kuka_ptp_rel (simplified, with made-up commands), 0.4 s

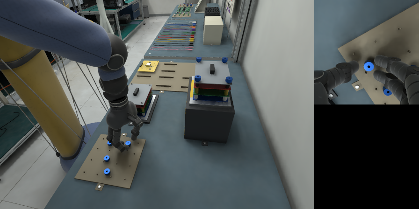R joints 81 80 -123 111 -51 -15 -104, 467 -590 30, -1 1 -100, -77 -64 0, 27, tips 0 -26 177, 15 24 178, -15 24 178. Torso joints 898. Base. Camera 570 -1029 538, 3 78 -62, 99 -10 -7

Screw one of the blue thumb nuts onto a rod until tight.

PTP_REL {A1 -0.39, A2 -0.26, A3 -0.06, A4 -0.28, A5 0.47, A6 -0.05, A7 -0.07}
GRIP(27.5)
